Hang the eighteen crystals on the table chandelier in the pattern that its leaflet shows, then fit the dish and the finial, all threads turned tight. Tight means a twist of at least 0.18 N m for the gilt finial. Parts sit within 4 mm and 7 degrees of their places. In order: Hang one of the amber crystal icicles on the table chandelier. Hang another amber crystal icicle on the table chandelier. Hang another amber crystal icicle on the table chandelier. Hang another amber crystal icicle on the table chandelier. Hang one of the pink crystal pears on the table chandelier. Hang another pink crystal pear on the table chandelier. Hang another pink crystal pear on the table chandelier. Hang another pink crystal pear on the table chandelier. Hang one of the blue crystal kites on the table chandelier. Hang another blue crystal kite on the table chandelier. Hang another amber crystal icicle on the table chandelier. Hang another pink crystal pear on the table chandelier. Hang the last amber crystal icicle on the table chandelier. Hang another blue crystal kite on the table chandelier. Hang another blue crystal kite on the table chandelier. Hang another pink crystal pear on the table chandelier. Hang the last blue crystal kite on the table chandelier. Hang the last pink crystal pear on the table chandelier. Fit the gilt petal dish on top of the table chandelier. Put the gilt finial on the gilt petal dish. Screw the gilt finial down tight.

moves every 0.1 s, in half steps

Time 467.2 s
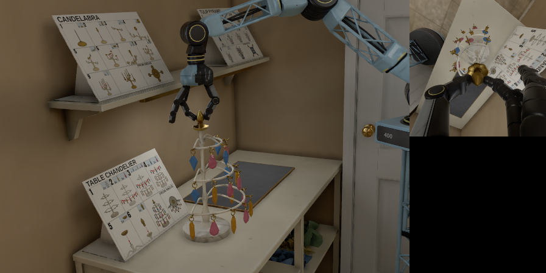C515 R491585649500600499400500509022t500476676i530595677m500521677r470597676e601495678

R499504504502596499500
R499502504502594499500m500490497e505488476
R499504502502594499500
R499504504502596501500
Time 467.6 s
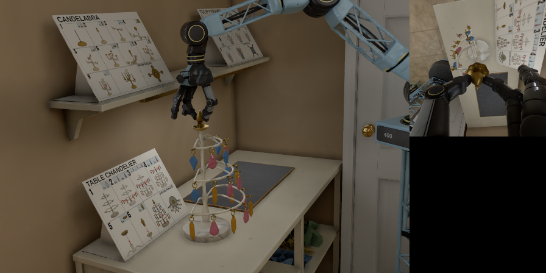C515 R492585649501600500428501570022t500476676i530595677m500521677r470597676e602493673

R501504502502596501500
R501504502502596499500e505492476
R499504504500596500500
R499504504502596499500
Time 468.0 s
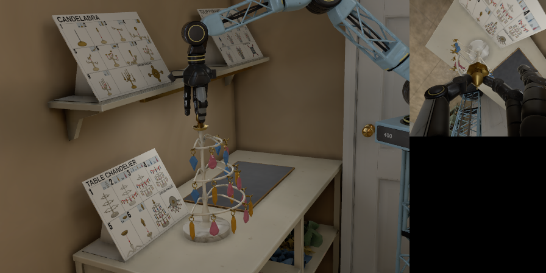C515 R492585649500600499489501599022t500475677i530595677m500520677r470597676e603491667

R501504502502596499500
R499504502502596499500e503496474
R501504502502596499500
R501504502502596499500
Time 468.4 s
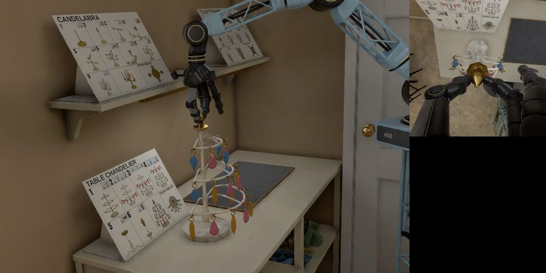C515 R492585649500600499554501584022t500476676i530595677m500521677r470597676e604490661

R499504502502596499500
R501504502502596499500e500500473
R499504504502574499500
R499504504502538499500
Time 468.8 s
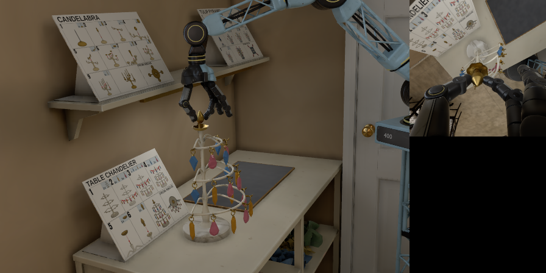C515 R492585648499600499591501541022t500476676i530595677m500521677r470597676e604489656

hold
R501504504
hold
Rt500505499m500495499
Rt500501500m500500501
R501504504499480498500t500499500m500501500
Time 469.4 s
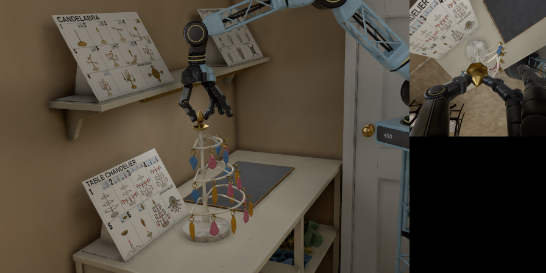C515 R492585648499600500592501539023t500475677i530595677m500521677r470597676e605489655

R501504504499444498500
R501504504500416500500t500499499m500501499
R501502504500406500500m500501500e499502532
R501500502500406500500t500496499i500502499m500505500r500502499
